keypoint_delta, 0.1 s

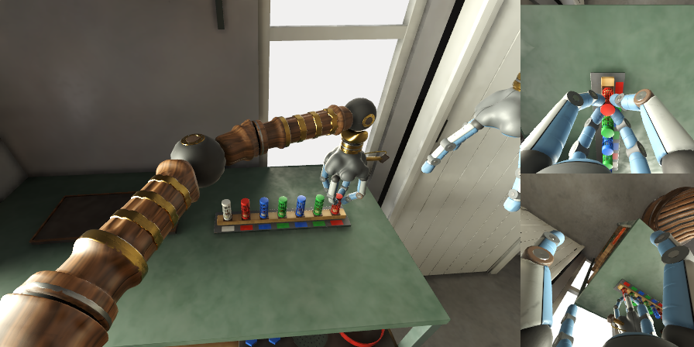R 494 338 456, 0 100 0, -99 0 10, 195, tips 0 -110 179, 109 0 179, 0 109 179, -109 0 179. L 249 551 597, 0 100 0, 76 0 -66, 20, tips 0 20 177, 19 0 178, 0 -19 178, -20 0 177. Base. Camera 648, 0 61 79, 100 0 0

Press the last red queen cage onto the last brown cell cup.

R500500501500501499500501499t500500500m500500500r500500500 L499509500489500509511500490t500481488i473500483m500528482r528500482 B500500500
